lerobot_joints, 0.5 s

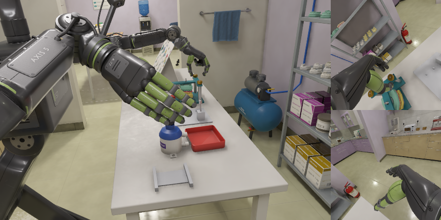R joints 93 80 -62 142 55 -106 141, 419 -344 328, 73 18 -66, 24 -97 0, 96, tips 15 -12 123, 21 106 124, 4 106 125, -13 107 122, -28 104 102. L joints 81 52 -71 71 76 -61 8, 638 358 161, 3 0 -100, -98 17 -3, 44, tips 15 -17 124, 24 -76 126, 6 -76 126, -10 -40 66, -21 -39 60. Torso joints 435. Base. Camera 355 -784 497, 9 91 -41, 99 -13 -6
{"right_j1.pos": 92.9, "right_j2.pos": 79.6, "right_j3.pos": -61.5, "right_j4.pos": 142.3, "right_j5.pos": 54.6, "right_j6.pos": -105.8, "right_j7.pos": 140.7, "right_grip.pos": 100, "right_thumb_x.pos": 15.0, "right_thumb_y.pos": -12.0, "right_thumb_z.pos": 123.1, "right_index_x.pos": 21.1, "right_index_y.pos": 105.7, "right_index_z.pos": 124.2, "right_middle_x.pos": 4.0, "right_middle_y.pos": 106.4, "right_middle_z.pos": 125.3, "right_ring_x.pos": -12.5, "right_ring_y.pos": 106.7, "right_ring_z.pos": 121.6, "right_little_x.pos": -28.1, "right_little_y.pos": 104.4, "right_little_z.pos": 102.2, "left_j1.pos": 81.4, "left_j2.pos": 52.4, "left_j3.pos": -71.4, "left_j4.pos": 71.4, "left_j5.pos": 75.6, "left_j6.pos": -60.9, "left_j7.pos": 8.5, "left_grip.pos": 46, "left_thumb_x.pos": 15.1, "left_thumb_y.pos": -17.3, "left_thumb_z.pos": 124.4, "left_index_x.pos": 23.6, "left_index_y.pos": -76.5, "left_index_z.pos": 125.8, "left_middle_x.pos": 6.2, "left_middle_y.pos": -76.1, "left_middle_z.pos": 125.6, "left_ring_x.pos": -9.6, "left_ring_y.pos": -40.5, "left_ring_z.pos": 66.4, "left_little_x.pos": -21.2, "left_little_y.pos": -38.9, "left_little_z.pos": 59.8, "t1.pos": 435.1, "forward.pos": 0.0, "left.pos": 0.0, "turn_left.pos": 0.0}

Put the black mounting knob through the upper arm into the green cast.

{"right_j1.pos": 92.7, "right_j2.pos": 79.6, "right_j3.pos": -61.6, "right_j4.pos": 142.3, "right_j5.pos": 54.4, "right_j6.pos": -105.7, "right_j7.pos": 140.7, "right_grip.pos": 100, "right_thumb_x.pos": 14.9, "right_thumb_y.pos": -12.0, "right_thumb_z.pos": 123.1, "right_index_x.pos": 21.1, "right_index_y.pos": 105.6, "right_index_z.pos": 124.2, "right_middle_x.pos": 3.9, "right_middle_y.pos": 106.3, "right_middle_z.pos": 125.3, "right_ring_x.pos": -12.6, "right_ring_y.pos": 106.7, "right_ring_z.pos": 121.6, "right_little_x.pos": -28.2, "right_little_y.pos": 104.3, "right_little_z.pos": 102.2, "left_j1.pos": 81.4, "left_j2.pos": 56.4, "left_j3.pos": -75.2, "left_j4.pos": 97.0, "left_j5.pos": 56.3, "left_j6.pos": -73.7, "left_j7.pos": 53.0, "left_grip.pos": 46, "left_thumb_x.pos": 15.3, "left_thumb_y.pos": -16.8, "left_thumb_z.pos": 124.4, "left_index_x.pos": 23.6, "left_index_y.pos": -76.6, "left_index_z.pos": 125.8, "left_middle_x.pos": 6.2, "left_middle_y.pos": -76.2, "left_middle_z.pos": 125.5, "left_ring_x.pos": -9.6, "left_ring_y.pos": -40.5, "left_ring_z.pos": 66.5, "left_little_x.pos": -21.1, "left_little_y.pos": -38.6, "left_little_z.pos": 60.0, "t1.pos": 435.7, "forward.pos": 0.0, "left.pos": -0.1, "turn_left.pos": 0.0}
